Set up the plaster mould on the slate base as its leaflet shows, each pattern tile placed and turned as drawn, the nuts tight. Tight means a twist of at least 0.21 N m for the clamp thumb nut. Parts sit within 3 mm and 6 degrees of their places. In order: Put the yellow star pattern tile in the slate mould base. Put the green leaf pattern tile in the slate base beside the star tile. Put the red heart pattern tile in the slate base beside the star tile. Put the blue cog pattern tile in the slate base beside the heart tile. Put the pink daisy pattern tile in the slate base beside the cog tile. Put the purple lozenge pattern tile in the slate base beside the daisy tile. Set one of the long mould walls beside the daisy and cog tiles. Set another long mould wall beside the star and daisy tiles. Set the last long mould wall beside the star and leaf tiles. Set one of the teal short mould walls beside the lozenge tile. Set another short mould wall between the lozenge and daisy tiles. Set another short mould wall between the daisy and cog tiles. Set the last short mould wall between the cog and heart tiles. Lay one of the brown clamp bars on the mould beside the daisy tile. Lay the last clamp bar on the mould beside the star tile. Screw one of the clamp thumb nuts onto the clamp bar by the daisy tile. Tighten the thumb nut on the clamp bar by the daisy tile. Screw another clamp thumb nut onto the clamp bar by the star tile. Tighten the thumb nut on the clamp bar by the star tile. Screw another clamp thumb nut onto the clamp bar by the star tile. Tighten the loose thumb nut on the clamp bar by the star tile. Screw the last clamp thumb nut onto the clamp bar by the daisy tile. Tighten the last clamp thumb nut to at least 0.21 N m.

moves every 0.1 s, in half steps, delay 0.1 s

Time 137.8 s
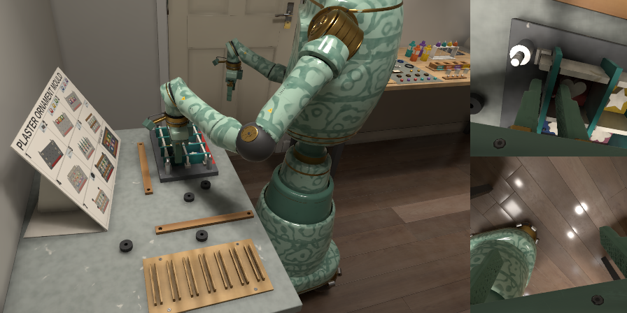C535 R508673623500600500515500599110e570631587 L465656466500600500471500596018e516604415

L503430460
L502442428500500497500
L503466401
L503484387
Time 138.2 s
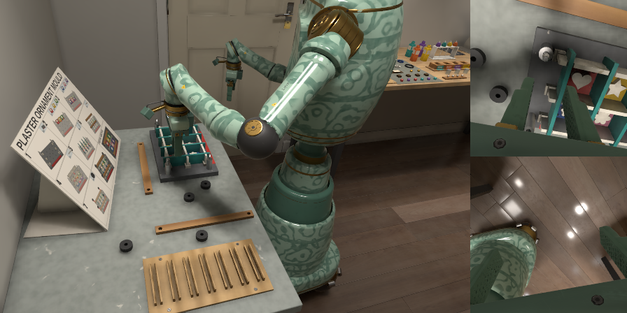C535 R508673623500600500515500599110e570631587 L465644458499600500471500596034e517595407

L505496388e553470445
L503500387
L505502385
L503506384
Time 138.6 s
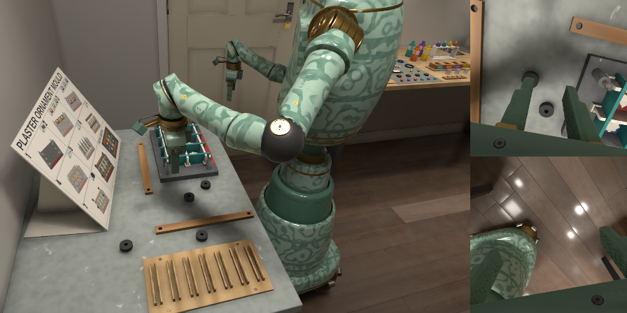C535 R508673623500600500515500599110e570631587 L466642433499600500471500596034e527588394

L503514391
L502538408
L503560430
L502566458
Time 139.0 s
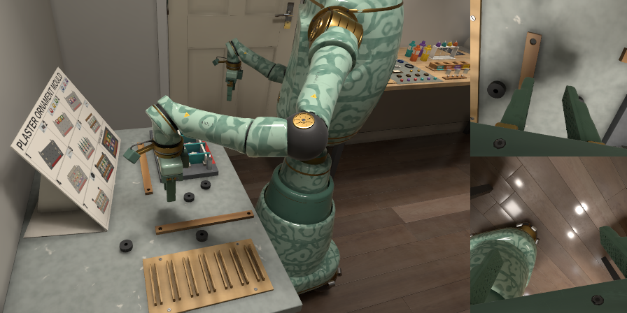C535 R508673623500600500515500599110e570631587 L467646410500600500471500596034e535581388

L501558483500500500500
L501542496
L502526501
hold
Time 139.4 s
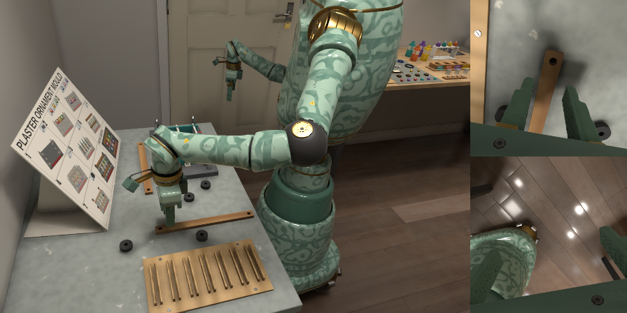C535 R508673623500600500515500599110e570631587 L467658404500600500471500596034e536587390

L500502503
hold
hold
L502508501
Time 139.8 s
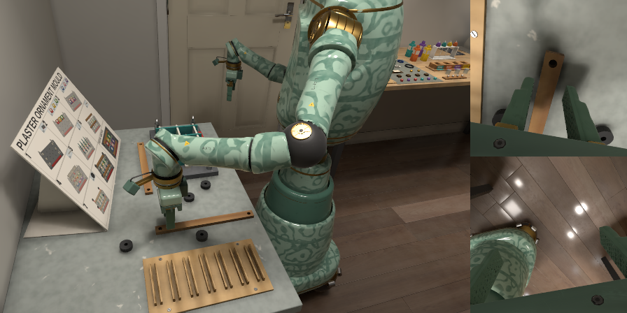C535 R508673623500600500515500599110e570631587 L467660404500600500471500596034e536587390

L504516501
L507524500
L509526502
L508522503
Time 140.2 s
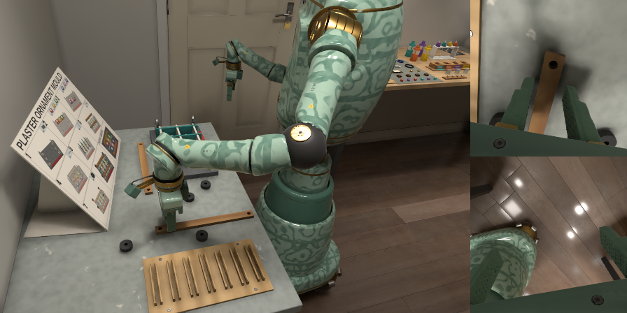C535 R508673623500600500515500599110e570631587 L468663404500600500471500596034e536589391

L504514501
hold
L500500500500500500466
hold
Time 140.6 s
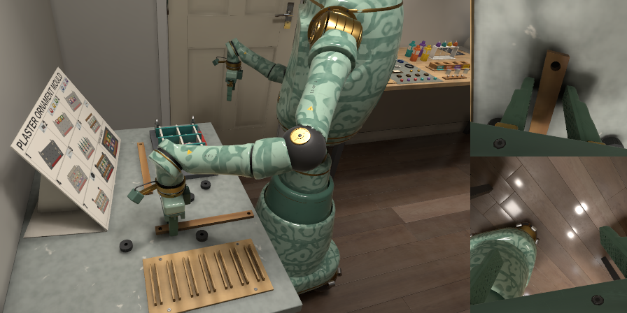C535 R508673623500600500515500599110e570631587 L469667405500600500471500596034e537590392

hold
hold
L502496501
L502482501
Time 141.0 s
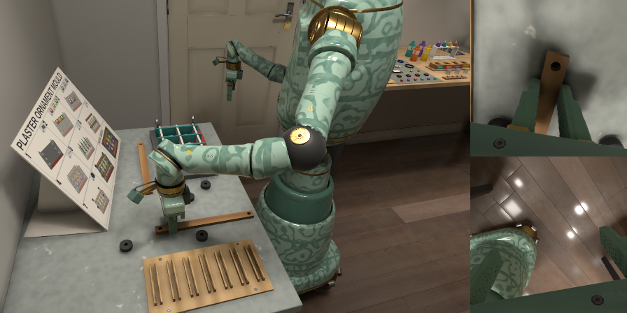C535 R508673623500600500515500599110e570631587 L468667405500600500471500596021e537590392

L502462501500496500500
L502430507500482500500
L505404516500464500500e504450475
L512398540501448498500
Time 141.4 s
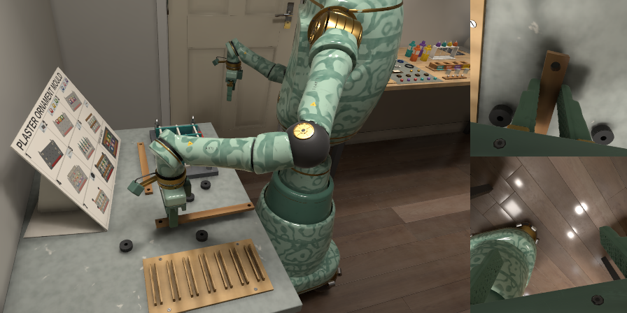C535 R508673623500600500515500599110e570631587 L469658405499600500465500594021e537585389

L520410566500434497500
L526438591500428497500
L533470608501426498500
L534490620501426498500
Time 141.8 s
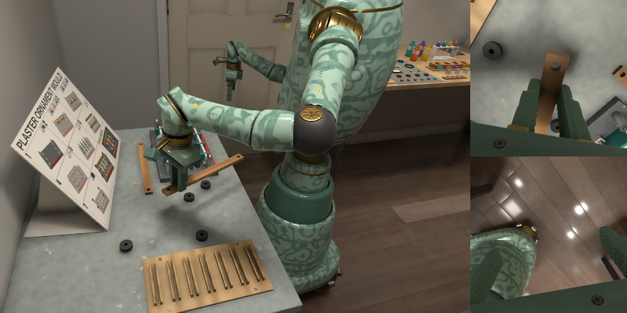C535 R508673623500600500515500599110e570631587 L472640418499600499428500569021e536577386

L534498620501428498500
L533500621501428498500
L533498618501428498500
L534500617500430500500
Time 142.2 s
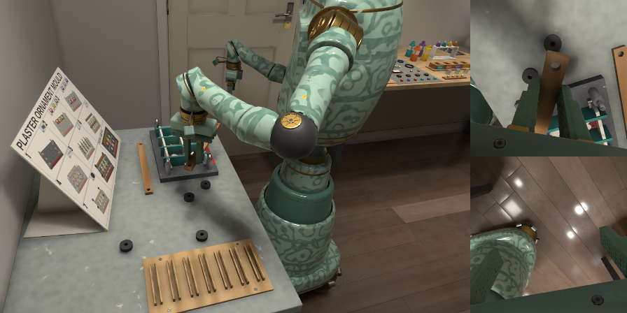C535 R508673623500600500515500599110e570631587 L479639444500600499402500521021e529584392

L532506610500436500500e452544559
L526516591501454498500e463542555
L520524566503474500500e479536544
L510526536502488501500
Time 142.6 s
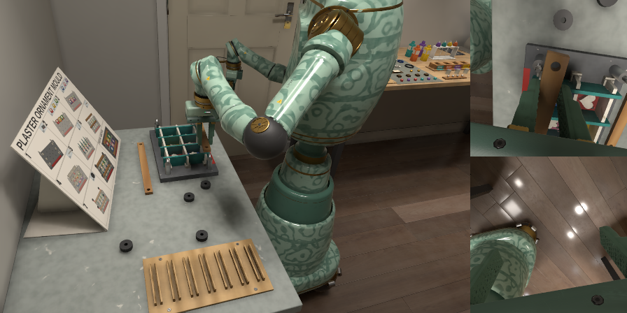C535 R508673623500600500515500599110e570631587 L486641468500600499403500476021e519593404

L505522514
L503514502
hold
hold
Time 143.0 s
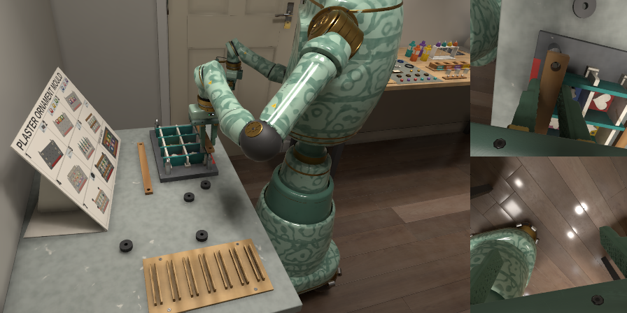C535 R508673623500600500515500599110e570631587 L487645472500600500404500471021e518598407

hold
L500500500
L498502499502500501500
L498504499
L498506499
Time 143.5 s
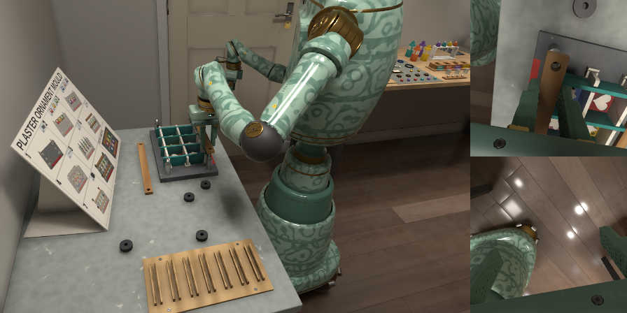C535 R508673623500600500515500599110e570631587 L487646472500600500404500471021e519598407

L500510500
L502510501500498500500
L502510501
L501510498499502502500
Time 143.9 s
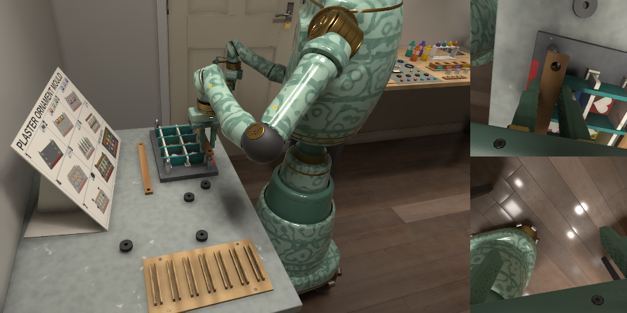C535 R508673623500600500515500599110e570631587 L487648472500600501405500470021e519599407

L501510498
L500510500500498500500
L500510500
L500510500
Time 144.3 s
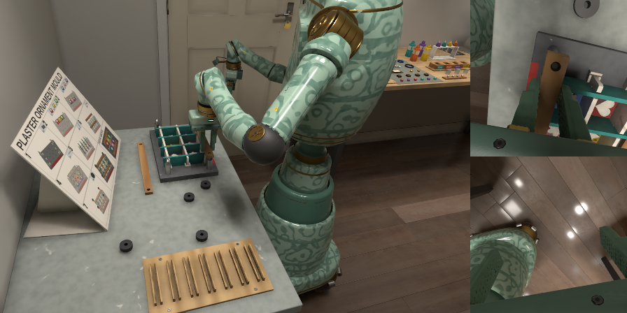C535 R508673623500600500515500599110e570631587 L487650472499600500404499470021e520600408

L500510500
L500510500
L500506500
L501502498
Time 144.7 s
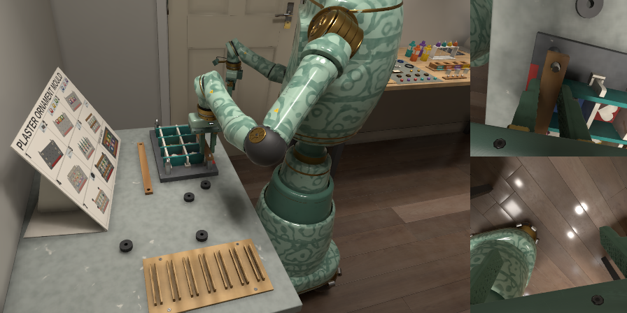C535 R508673623500600500515500599110e570631587 L487653472499600500405500470021e521601408

hold
hold
L500502500500500500511
hold
hold
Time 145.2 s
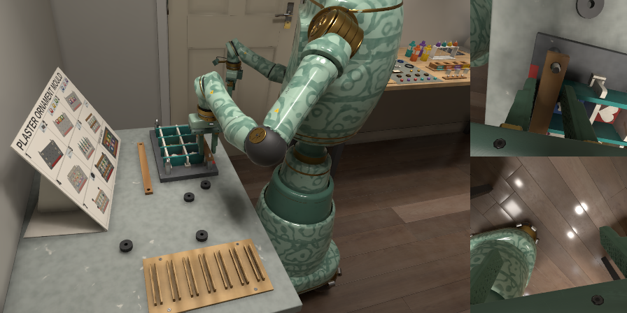C535 R508673623500600500515500599110e570631587 L487653472499600500405499470032e521601408

hold
L501490498
L501478498
L492464494
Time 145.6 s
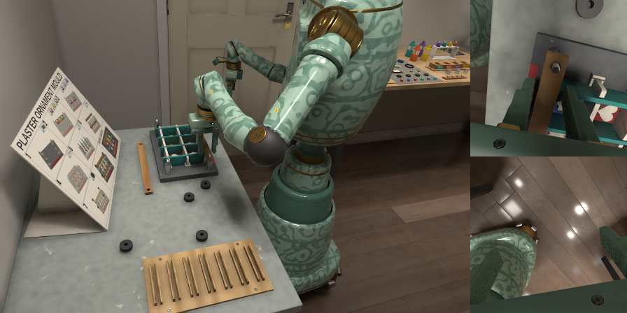C535 R508673623500600500515500599110e570631587 L487652472499600500405499470032e521601408

L475454486500500500503
L452458471
L428474452e490480493
L413490443e493490500
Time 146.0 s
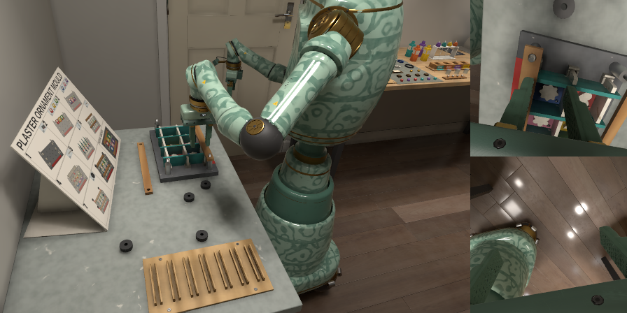C535 R508673623500600500515500599110e570631587 L479643467499600500405499470035e518595406

L408498440500502500500e488494506
L405502440
L407508441
L416524446499500502500
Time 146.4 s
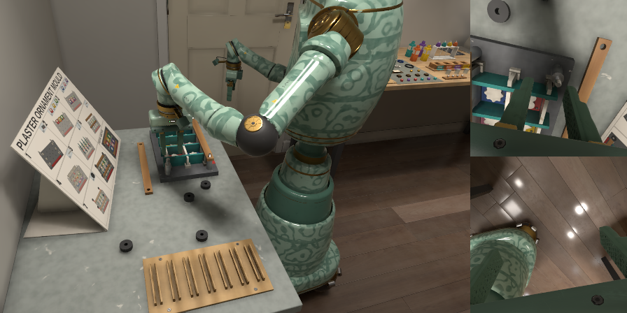C535 R508673623500600500515500599110e570631587 L459643454500600501404500471035e515594407

L431548455
L452560468499502502500
L475562483
L490552493
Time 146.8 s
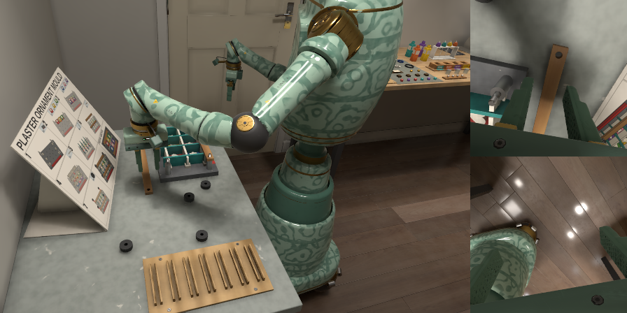C535 R508673623500600500515500599110e570631587 L446653445501600501404501472035e511596413

L498536499
L502520501
hold
hold
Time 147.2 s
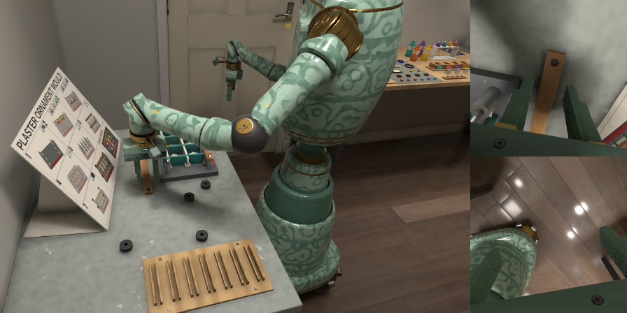C535 R508673623500600500515500599110e570631587 L446660445500600500404500472035e512599416

hold
L499506502
L496514505
L495522506500498500500
L496524505
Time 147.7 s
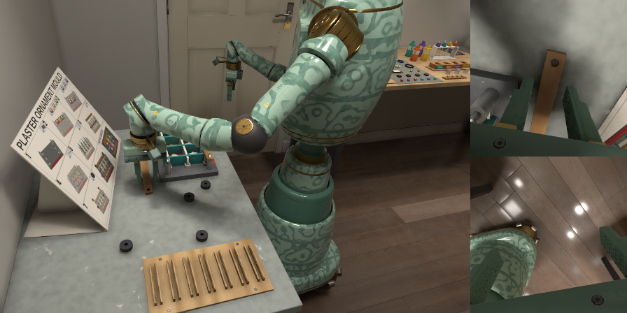C535 R508673623500600500515500599110e570631587 L445662446500600500404500472035e512600417

L499520502
L500512500
hold
hold
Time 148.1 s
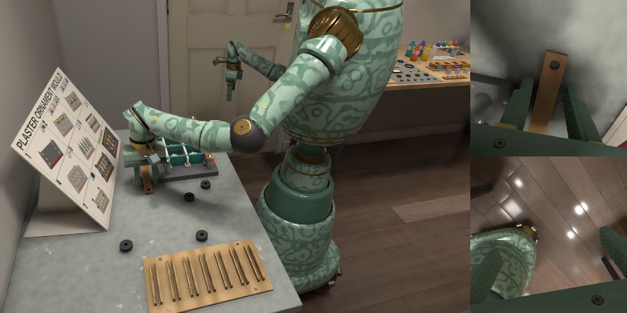C535 R508673623500600500515500599110e570631587 L445666446500600500404500471035e511601419

L500500500500500500465
hold
hold
L502498501
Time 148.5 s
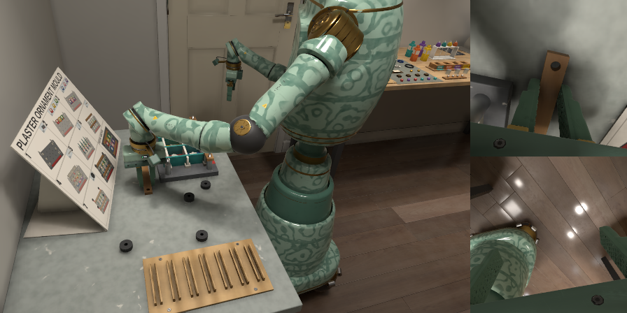C535 R508673623500600500515500599110e570631587 L445666446500600500404500471021e511602419

L502496501
L501486498
L500470500
L502442501
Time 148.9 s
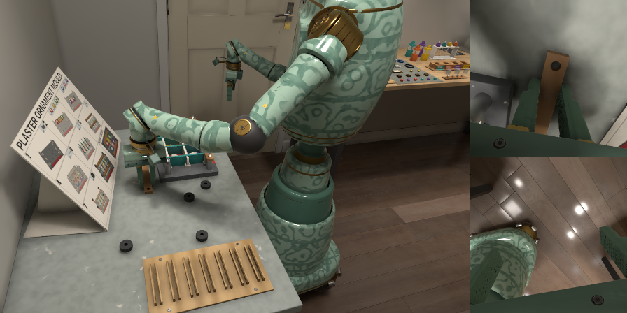C535 R508673623500600500515500599110e570631587 L445665446500600500404500471021e511601418

L505420506
L514408518
L523410533
L536440548
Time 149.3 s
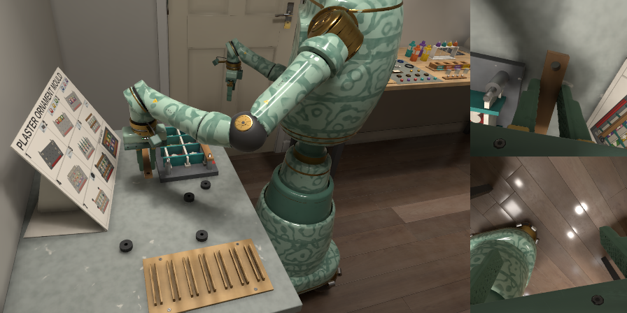C535 R508673623500600500515500599110e570631587 L446649448499600500404499471021e510596414

L545474560
L542498557
L535512547e502518514
L519518527
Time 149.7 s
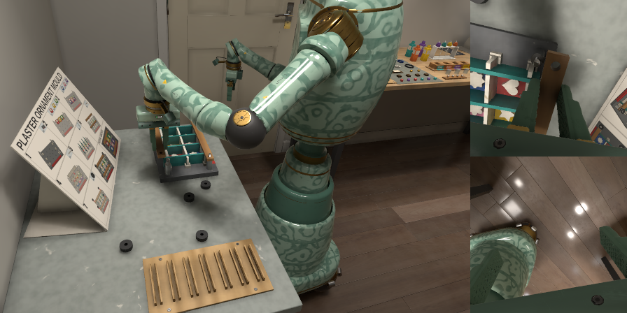C535 R508673623500600500515500599110e570631587 L454642459500600500404500471021e509594413

L507518510
hold
hold
hold
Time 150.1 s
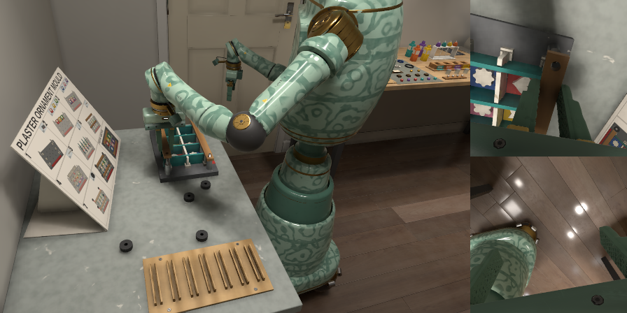C535 R508673623500600500515500599110e570631587 L456645463500600500404500471021e510597415

hold
L501502498499498502500
L501504498
L501506498499498502500
L500508500
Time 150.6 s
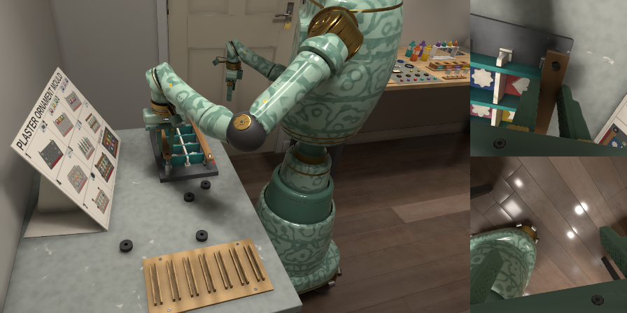C535 R508673623500600500515500599110e570631587 L456646463500600500405499470021e510597415

L502510501
L502510501
L501510498
L501510498497502500500
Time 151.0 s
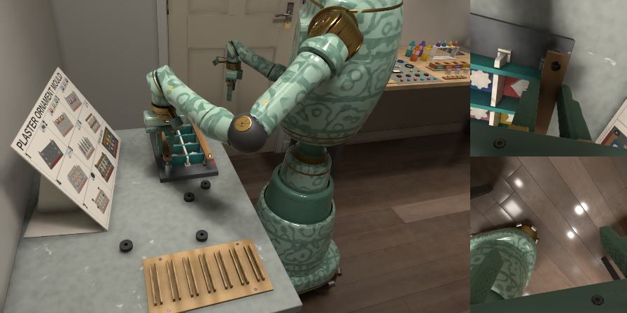C535 R508673623500600500515500599110e570631587 L456648463499600500405499469021e511598415

L501510498497500500500
L500510500
L500510500
L500510500
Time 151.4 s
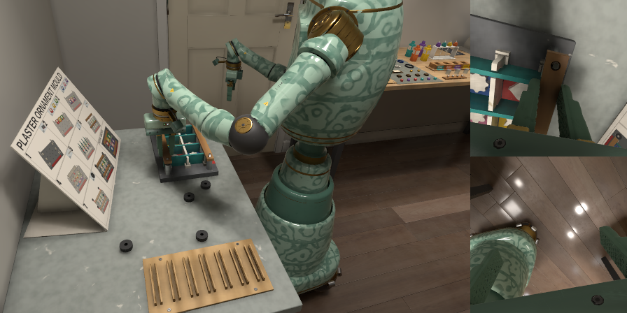C535 R508673623500600500515500599110e570631587 L456650463499600500405499470021e512599415

L501510498
L501508498
L501506498
hold
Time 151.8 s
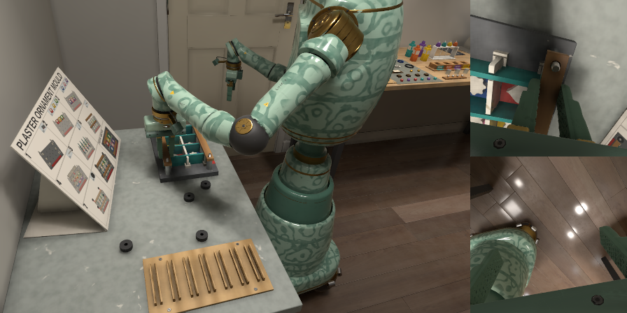C535 R508673623500600500515500599110e570631587 L456652463499600500405499470021e512600416

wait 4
L500506500
L503506500
hold
L502506497
hold
L500506497
hold
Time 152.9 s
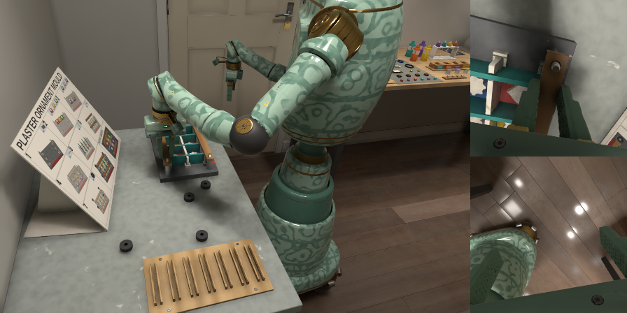C535 R508673623500600500515500599110e570631587 L456652463498600500405498470021e512600416

hold
L498504499
L497504500
L499506502
hold
L503506502
hold
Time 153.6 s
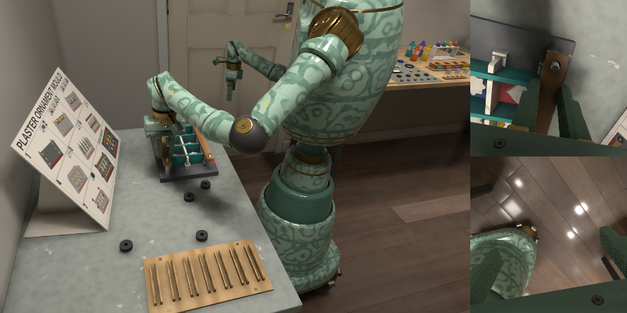C535 R508673623500600500515500599110e570631587 L456652463499600499405499470021e512600416

L505504504
L508506503
hold
L507506500
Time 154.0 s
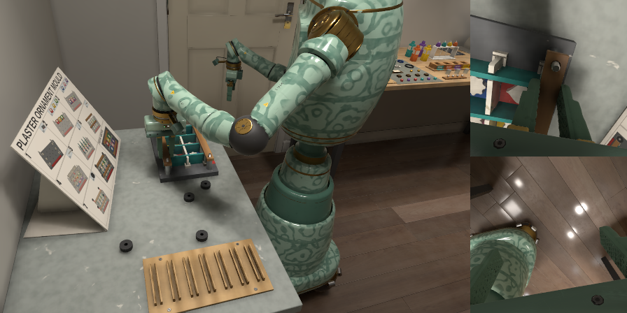C535 R508673623500600500515500599110e570631587 L456652463498600499405498469021e512600416

hold
L504506498
L504504498
hold
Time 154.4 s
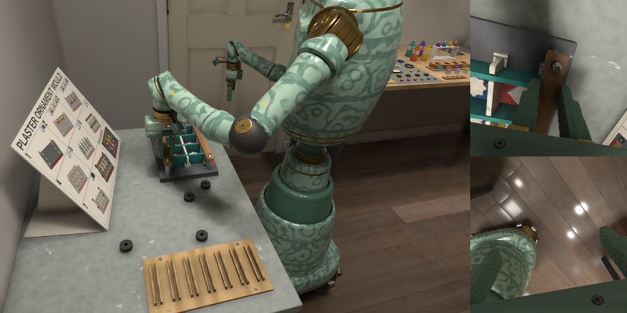C535 R508673623500600500515500599110e570631587 L457652463499600498405498470021e512600416

L503506500501502498500
hold
L502506501503502500500
L503508500500504500500
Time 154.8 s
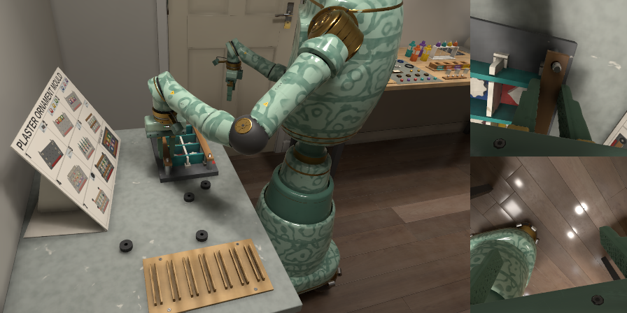C535 R508673623500600500515500599110e570631587 L457652463499600499404499471021e512600416

L501508498498502499500
L501508498496502499500
L501508498496500499500
L501506498
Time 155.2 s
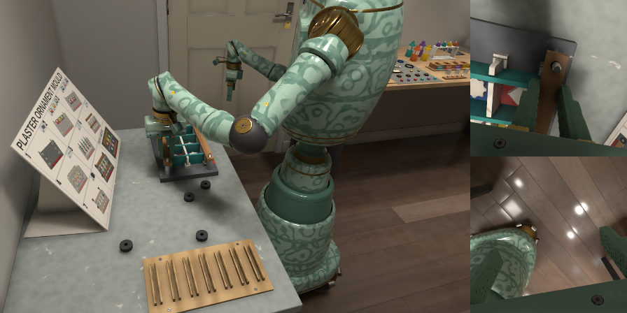C535 R508673623500600500515500599110e570631587 L457652463499600498404498471021e512600416

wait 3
L501504498
hold
L503506500
L502506497
L500506497
hold
L498506499
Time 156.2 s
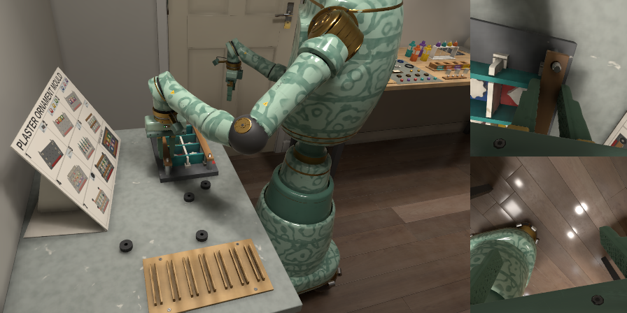C535 R508673623500600500515500599110e570631587 L457652463499600497404498471021e512600416

L500506500
hold
L502504501
hold
L503506502
L504506501
L506506499
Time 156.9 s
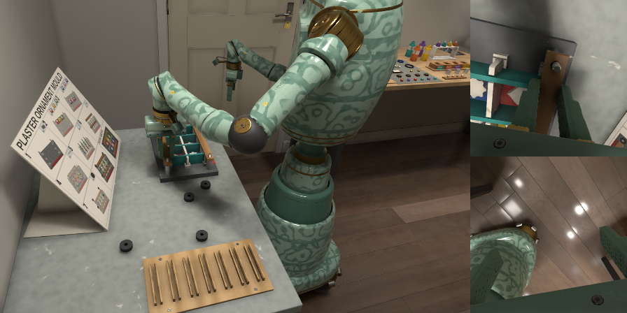C535 R508673623500600500515500599110e570631587 L457652463499600497404498471021e512600416

hold
L507506498
L505504496
L505506494
hold
L504506495
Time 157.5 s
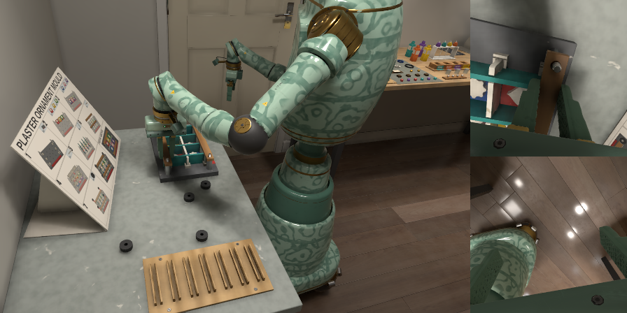C535 R508673623500600500515500599110e570631587 L457652463499600497404498471021e512600416

L501506496
L499506494
L498506496
L497506498
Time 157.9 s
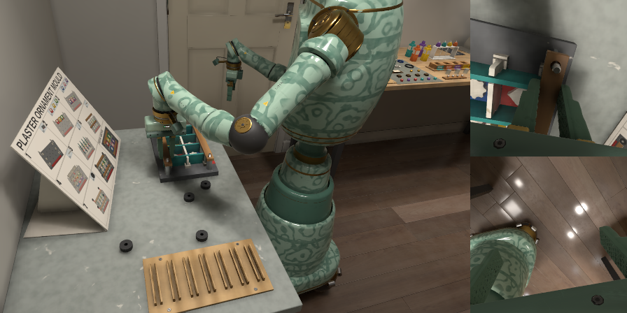C535 R508673623500600500515500599110e570631587 L457652463499600497404498471021e512600416

hold
L496506499
L494506501
L498504503
